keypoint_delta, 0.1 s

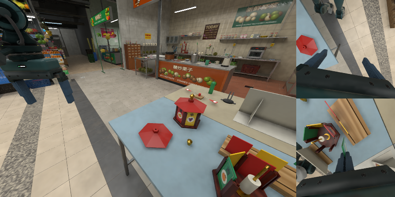R 514 244 155, 0 100 0, 96 -1 29, 3. L -311 154 274, 0 100 -1, -100 0 -5, 110. Base. Camera 528, 0 48 88, 100 0 0

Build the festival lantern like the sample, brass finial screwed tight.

R456496495502500508495500492 L500500500 B500500500
